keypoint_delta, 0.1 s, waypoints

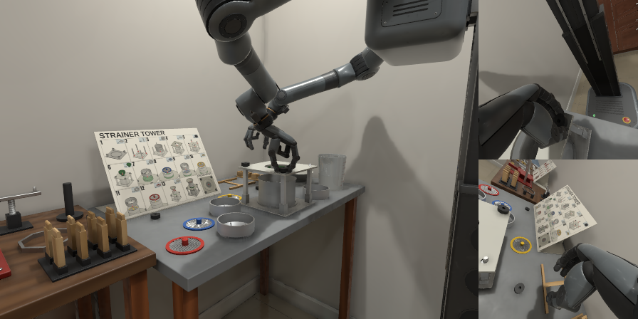R 82 125 1196, 2 100 1, -98 2 -18, 40, tips 16 18 123, 26 75 124, 6 75 125, -13 40 67. L 135 154 843, -1 100 0, -100 -1 -9, 21, tips 17 -28 123, 25 -67 124, 6 -66 124, -13 -41 58. Base. Camera 312, 0 15 99, 100 0 0

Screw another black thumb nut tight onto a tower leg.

R500500500505500500496500499t500500500i500500500m500500500r500501499 L497497501525501522483500478t501484496i499510497m500508497r500500500 B500500500
